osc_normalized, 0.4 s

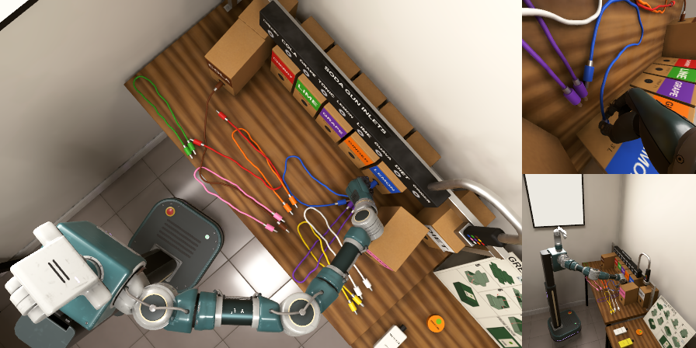R 642 -502 57, 62 -39 -67, 14 91 -40, 0, tips 21 37 123, 20 56 126, 6 44 64, -10 41 57, -21 40 52. Base. Camera 385 -238 1338, 7 4 -100, 56 -83 1

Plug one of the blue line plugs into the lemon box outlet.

[-0.002, -0.010, 0.001, 0.000, 0.000, 0.000, 1.00, -0.005, -0.011, 0.007, -0.001, 0.016, 0.010, 0.000, 0.007, -0.005, 0.003, 0.012, -0.010, -0.004, 0.010, -0.002, 0.001, -0.001, 0.001]
